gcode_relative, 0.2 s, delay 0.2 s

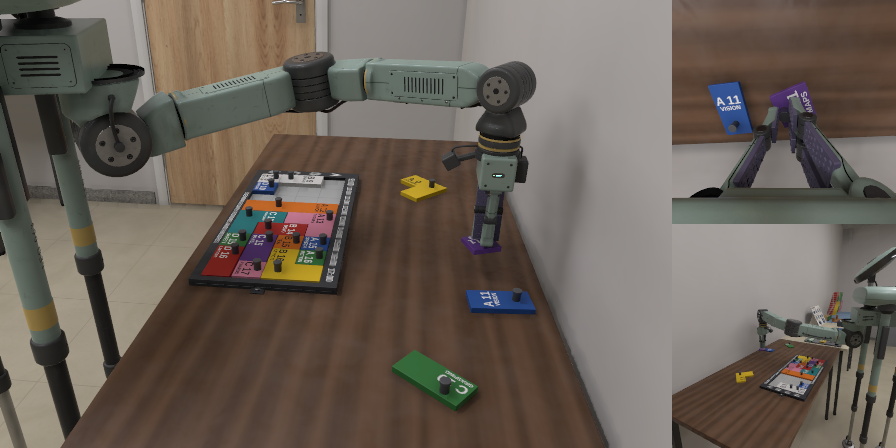R 835 -149 79, 1 0 -100, 31 95 0, 12. Base. Camera 452 -954 517, 14 89 -44, 99 -15 1

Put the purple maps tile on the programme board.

G91 G1 X-38.0 Y38.7 Z0.0 A-0.4 B-0.2 C8.0 S0.2
